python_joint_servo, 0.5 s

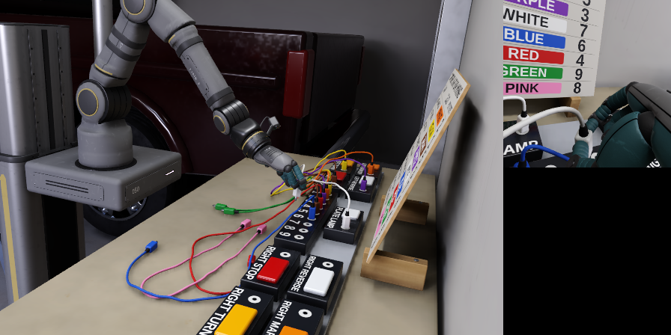R joints 5 22 5 122 35 -23 12, 571 -25 116, 49 25 -84, 68 -71 18, 4, tips 15 27 90, 15 49 92, 6 38 52. Torso joints 566. Base. Camera 777 -897 432, -33 90 -29, 93 36 6
arm.servo_j([0.095, 0.384, 0.080, 2.121, 0.617, -0.397, 0.214])
arm.gripper.move(0.004)
arm.move_thumb(0.015, 0.027, 0.090)
arm.move_index(0.015, 0.049, 0.092)
arm.move_middle(0.006, 0.038, 0.052)
torso.move(0.566)
base.move(0.000, 0.000, 0.000)

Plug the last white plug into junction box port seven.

arm.servo_j([0.214, 0.548, 0.225, 2.126, 0.513, -0.569, 0.631])
arm.gripper.move(0.000)
arm.move_thumb(0.017, 0.045, 0.080)
arm.move_index(0.019, 0.032, 0.080)
arm.move_middle(0.006, 0.037, 0.053)
